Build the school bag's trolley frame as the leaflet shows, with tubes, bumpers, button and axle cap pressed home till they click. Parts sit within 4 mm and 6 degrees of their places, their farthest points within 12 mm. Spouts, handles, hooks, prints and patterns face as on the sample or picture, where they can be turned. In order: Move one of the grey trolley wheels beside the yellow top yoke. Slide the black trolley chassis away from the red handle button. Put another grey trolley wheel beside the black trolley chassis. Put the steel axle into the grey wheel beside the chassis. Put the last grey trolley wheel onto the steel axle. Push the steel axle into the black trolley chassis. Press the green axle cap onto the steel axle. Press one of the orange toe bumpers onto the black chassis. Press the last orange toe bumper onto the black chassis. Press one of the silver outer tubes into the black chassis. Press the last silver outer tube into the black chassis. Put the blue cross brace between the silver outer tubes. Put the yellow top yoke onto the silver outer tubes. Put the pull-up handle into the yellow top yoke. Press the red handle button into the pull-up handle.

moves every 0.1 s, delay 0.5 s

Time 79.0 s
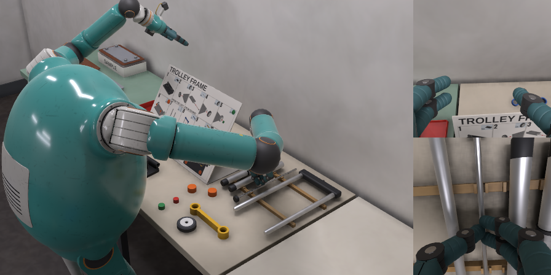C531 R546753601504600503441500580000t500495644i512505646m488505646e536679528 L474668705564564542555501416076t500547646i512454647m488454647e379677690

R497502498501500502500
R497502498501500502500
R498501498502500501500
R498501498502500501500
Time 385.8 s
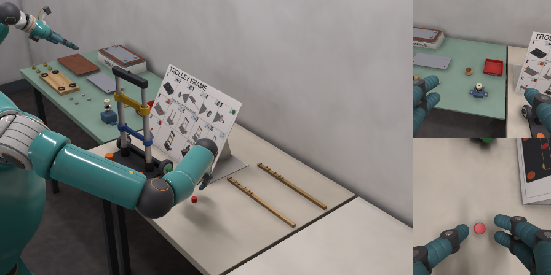C531 R491748586485590541576484563030t500475645i512523646m488523647e471686495 L373668696554564554570500429105t500562646i512440646m488440646e290684662

R500497501489499496500
hold
R499500500
R499500500499500500500
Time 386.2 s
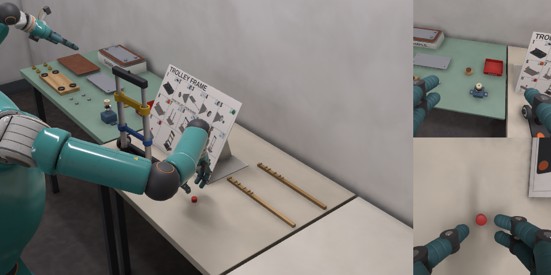C531 R491746586494599516573494568030t500475645i512523646m488523647e473682507 L373668696554564554570500429105t500562646i512440646m488440646e290684662

hold
R500500501
R500502501
R499513501
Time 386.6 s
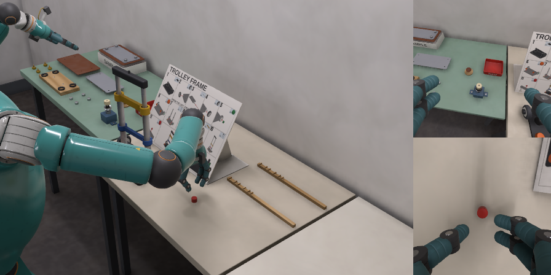C531 R491745586500600500572500569030t500475645i512523646m488523647e474680515 L373668697554564554570500429105t500562646i512440646m488440646e290684662

R498524501
R498526501
R498522501e498507502
R499518500
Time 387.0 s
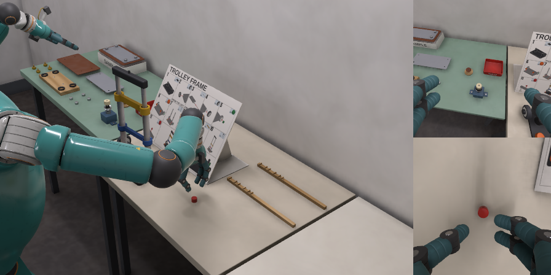C531 R491745586500600499572501569030t500475645i512523646m488523647e474680515 L373668696555564554570500429105t500562646i512440646m488440646e290684662

R500514500
R500508500
hold
Rt500501500
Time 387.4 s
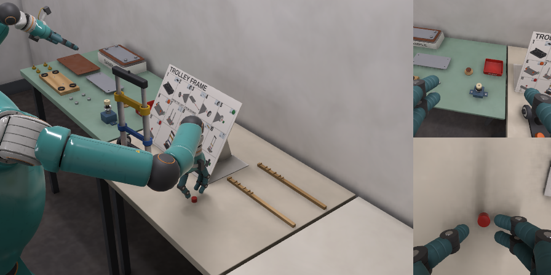C531 R490753587499600499572501569030t500475645i512523646m488523647e473684517 L373668696554564554570500429105t500562646i512440646m488440646e290684662

hold
Rt500504500i500496500m500496500
R500502500t500511500i500490500m500495500
R501501500
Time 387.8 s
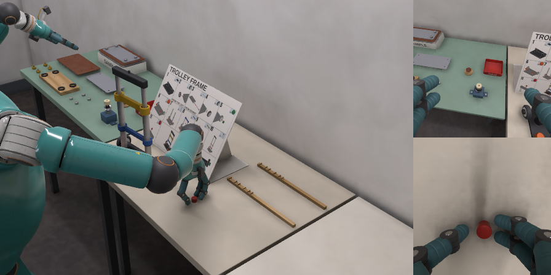C531 R490759587500600500572500569030t500475645i512523646m488522647e472686517 L373667696555564554570500429105t500562646i512440646m488440646e290684662

Rt500505500i500495500m500495500
Rt500504500i500497500m500495500
Rt500501500i500501500m500498500
Rt500506498i500496499m500497499
Rt500512495i500492497m500493497
